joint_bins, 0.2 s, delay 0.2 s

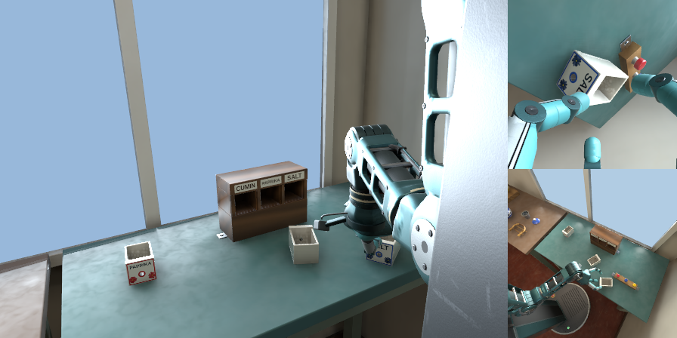R joints 1 -15 120 -3 -101 35, 375 -72 77, 56 -43 -71, 57 -42 71, 59, tips 0 -12 153, 44 25 152, -43 25 152. Torso joints 783. Base. Camera -251 217 430, 95 -6 -30, -7 -100 -4

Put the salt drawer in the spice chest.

129 128 113 128 143 128 101 128 128 128 128 128 128 128 128 128 128 128 128 128
